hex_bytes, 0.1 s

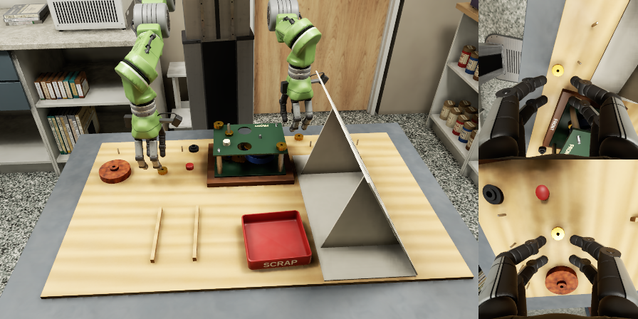R -238 639 829, 0 100 1, -4 1 -100, 36, tips 18 -26 147, 18 26 147, -18 26 146, -18 -26 146. L 152 620 974, -1 100 1, 30 1 -95, 36, tips 19 26 147, 18 -26 146, -18 -25 146, -18 26 146. Base. Camera 698, -1 61 79, 100 2 0

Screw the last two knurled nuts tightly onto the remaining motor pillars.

800800800800800800B688008008008008008008008008008008008008067F9831800800800B69800800800800800800800800800800800800800800800
